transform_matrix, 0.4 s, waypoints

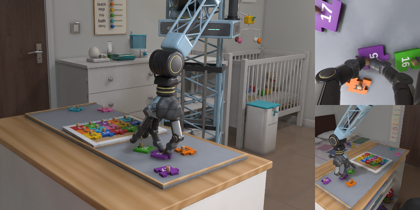R 813 112 45, 0 0 -100, -40 -92 0, 7, tips 0 -16 176, 30 116 164, 0 13 178, -30 119 162. Base. Camera 1973 451 480, -93 -29 -24, -30 95 1
matrix: 0.915 -0.403 -0.002 0.813 -0.403 -0.915 0.001 0.112 -0.002 0.000 -1.000 0.045; gripper: 0.007; thumb: 0.000 -0.016 0.176; index: 0.030 0.116 0.164; middle: 0.000 0.013 0.178; ring: -0.030 0.119 0.162
base: 0.000 0.000 0.000

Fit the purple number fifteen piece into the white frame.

matrix: 0.988 -0.157 0.000 0.786 -0.157 -0.988 0.002 0.094 0.000 -0.002 -1.000 0.090; gripper: 0.000; thumb: 0.000 -0.009 0.173; index: 0.030 0.107 0.170; middle: 0.000 0.003 0.174; ring: -0.030 0.107 0.170
